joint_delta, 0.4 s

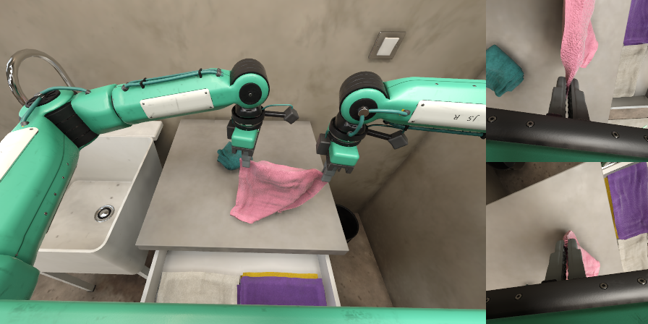R joints 105 51 -102 125 -80 85 -6, 451 -201 1055, -5 0 -100, -98 19 5, 4. L joints 86 19 -80 106 91 -100 -15, 491 -3 1058, -5 1 -100, -98 21 5, 4. Torso joints 672. Base. Camera 134 0 1460, 66 1 -75, 2 -100 0

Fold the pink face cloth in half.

R550526527501571553414496 L563486507526584499618498 T508 B500500500
